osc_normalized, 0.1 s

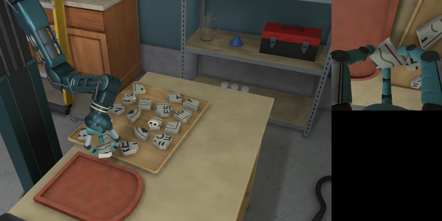R 454 -134 92, 2 1 -100, 26 97 1, 52, tips 0 -35 152, 28 16 151, -31 18 152. Base. Camera 1062 -829 899, -36 72 -59, 90 44 -2

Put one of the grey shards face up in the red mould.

[-0.109, -0.135, -0.008, -0.002, 0.009, 0.246, 0.50, 0.000, 0.000, 0.000, 0.000, 0.000, 0.000, 0.000, -0.006, 0.000, 0.000, 0.000, 0.000]
